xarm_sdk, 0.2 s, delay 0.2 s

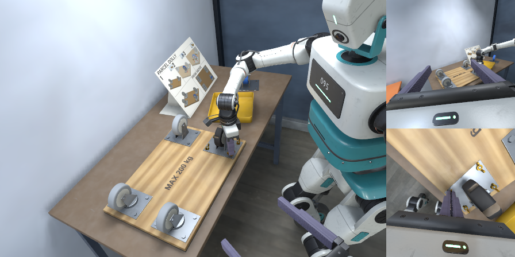R 418 -162 52, 0 0 -100, 6 -100 0, 3. L 461 406 427, 46 -89 -7, -89 -46 3, 128. Base. Camera 536 686 919, 2 -77 -64, -98 10 -15
right.set_servo_cartesian([417.8, -162.0, 52.3, -179.8, 0.2, 3.3])
right.set_gripper_position(21)
left.set_servo_cartesian([460.5, 406.0, 426.6, 156.8, -85.6, -39.3])
left.set_gripper_position(850)
base.move(0.0, 0.0, 0.0)

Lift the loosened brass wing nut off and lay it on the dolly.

right.set_servo_cartesian([417.7, -162.2, 52.6, -179.8, -0.2, 18.8])
right.set_gripper_position(0)
